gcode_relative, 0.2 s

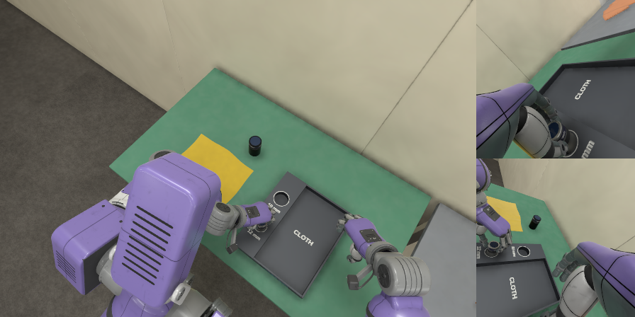R 461 -292 242, 0 0 -100, 71 70 0, 58, tips 15 10 124, 21 83 125, 4 83 125, -12 84 122. L 417 -72 64, 12 -6 -99, -86 50 -13, 26, tips 16 -27 124, 21 -68 125, 4 -68 125, -12 -63 122. Base. Camera 164 -185 1041, 36 29 -89, 61 -79 -1

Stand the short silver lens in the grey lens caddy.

T2 G91 G1 X0.0 Y0.1 Z-8.9 A0.0 B0.0 C0.0 S11.1
